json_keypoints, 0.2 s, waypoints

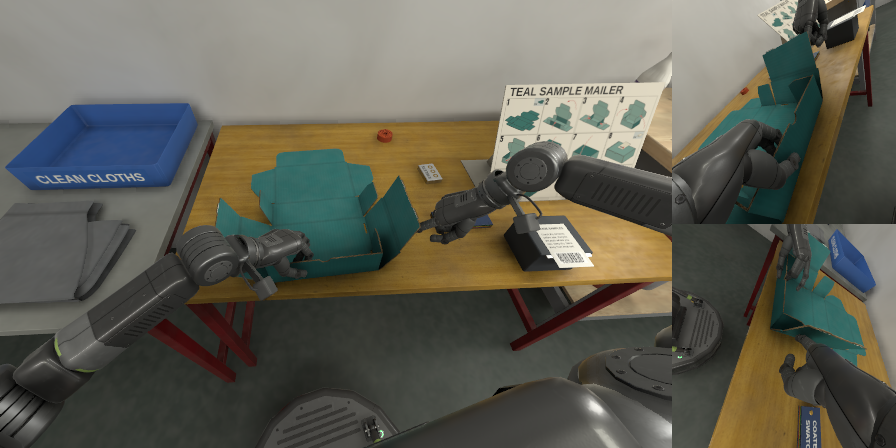R 350 -373 84, -11 -17 -98, 53 82 -20, 0, tips 31 81 91, 26 143 98, 5 40 64, -9 37 59, -21 37 55. L 406 -45 38, -3 -19 -98, -55 82 -15, 0, tips 33 -47 119, 25 -57 121, 5 -40 110, -12 -105 122, -28 -103 103. Base. Head -17 48. Camera 95 -26 573, 60 -20 -78, -30 -95 2
{"right": {"points": [363.1, -352.4, 201.4, 345.1, -380.8, 85.7, 355.7, -364.3, 81.8], "thumb": [31.5, 81.3, 90.9], "index": [26.1, 143.0, 97.5], "middle": [5.4, 40.0, 63.7], "ring": [-9.5, 37.1, 59.1], "little": [-20.9, 37.5, 54.5]}, "left": {"points": [409.8, -21.9, 156.0, 400.7, -36.8, 36.9, 411.7, -53.3, 39.8], "thumb": [32.6, -47.4, 118.6], "index": [24.8, -56.9, 121.1], "middle": [4.6, -40.5, 109.7], "ring": [-12.4, -104.5, 122.0], "little": [-28.1, -102.6, 103.3]}, "base": [0.0, 0.0, 0.000], "head": [-0.303, 0.835]}

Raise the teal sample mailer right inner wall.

{"right": {"points": [373.6, -311.8, 218.8, 356.6, -336.7, 102.2, 367.4, -320.2, 98.8], "thumb": [31.5, 81.7, 90.0], "index": [29.8, 147.3, 91.8], "middle": [5.4, 40.1, 64.3], "ring": [-10.3, 36.2, 59.1], "little": [-20.6, 37.5, 54.4]}, "left": {"points": [410.9, -22.0, 150.7, 399.3, -36.2, 31.7, 410.3, -52.7, 34.3], "thumb": [22.2, -70.3, 104.7], "index": [21.2, -42.8, 114.4], "middle": [4.5, -40.9, 109.2], "ring": [-12.3, -104.5, 122.0], "little": [-28.2, -103.0, 103.0]}, "base": [0.0, 0.0, 0.001], "head": [-0.301, 0.835]}
